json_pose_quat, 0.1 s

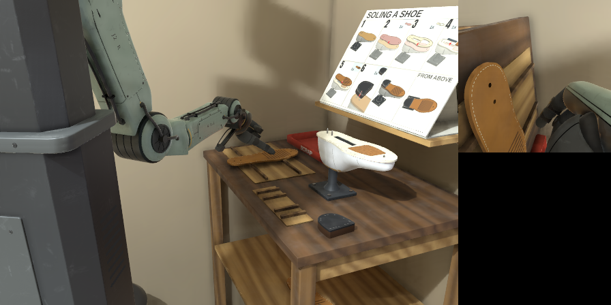R 709 -243 837, 36 -68 -64, 88 48 0, 62, tips 19 0 149, 19 111 150, 8 52 90, -14 48 80. Camera -494 -342 1236, 93 16 -33, 16 -99 -3
{"arm": {"position": [0.709, -0.243, 0.837], "rotation": [0.364, 0.463, 0.778, -0.218], "gripper": 0.062, "thumb": [0.019, 0.000, 0.149], "index": [0.019, 0.111, 0.150], "middle": [0.008, 0.052, 0.090], "ring": [-0.014, 0.048, 0.080]}}

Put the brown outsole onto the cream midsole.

{"arm": {"position": [0.709, -0.244, 0.833], "rotation": [0.363, 0.463, 0.779, -0.217], "thumb": [0.019, 0.001, 0.149], "index": [0.019, 0.112, 0.150], "ring": [-0.014, 0.048, 0.079]}}
